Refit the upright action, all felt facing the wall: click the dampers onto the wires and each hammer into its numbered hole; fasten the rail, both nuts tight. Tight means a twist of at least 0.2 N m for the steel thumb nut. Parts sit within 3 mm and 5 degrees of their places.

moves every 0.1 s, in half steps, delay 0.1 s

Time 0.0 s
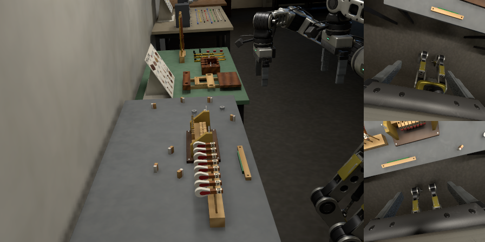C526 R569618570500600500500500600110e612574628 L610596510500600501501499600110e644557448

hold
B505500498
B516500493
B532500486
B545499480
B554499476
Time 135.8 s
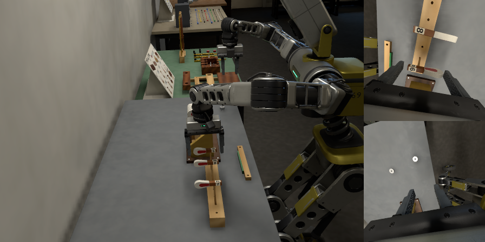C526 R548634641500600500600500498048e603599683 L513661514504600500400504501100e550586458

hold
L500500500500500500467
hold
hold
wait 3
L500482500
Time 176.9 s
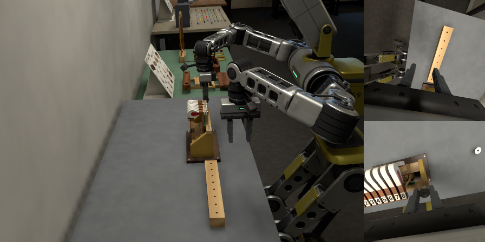C526 R518646594500600500501500600025e558592654 L537634485500600500400500502042e582594431

hold
hold
R500504500
R500510500
R500512500
R500512500
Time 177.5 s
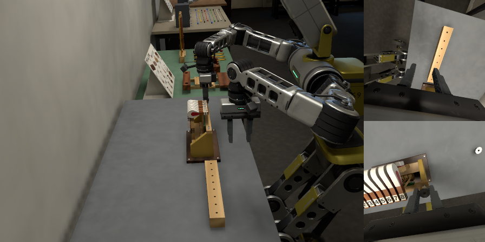C526 R518647594500600500501500600025e558593654 L537634485500600500400500502042e582594431

R502512500
R502512500
R500508500
R500506500
R500506500
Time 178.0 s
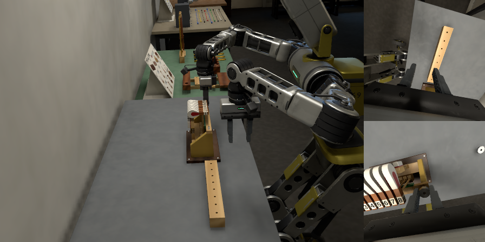C526 R518650594500600500501500600025e558594654 L537634485500600500400500502042e582594431

R500508500
R500510500
R500512500
R500510500
R500506500
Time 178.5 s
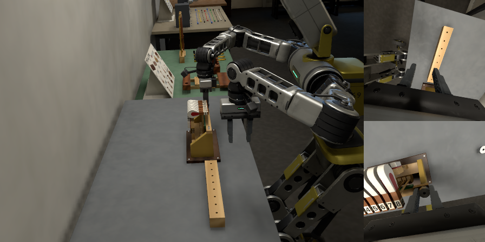C526 R518653594500600500501500600025e558595654 L537634485500600500400500502042e582594431

hold
hold
R500502500500534500500
R500502500500570500500
R500502500500596500500e502488498
R500502500500610500500
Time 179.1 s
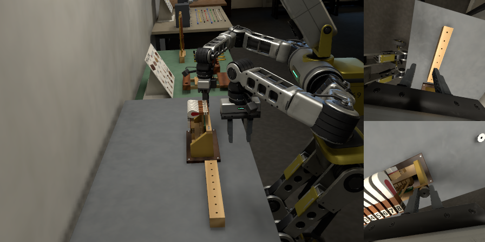C526 R518653594500600500535500594025e558594654 L537634485500600500400500502042e582594431

R500502500500616500500
R500502500500616500500
R500502500500616500500e502486498
R500502500500616500500
R500502498500616500500
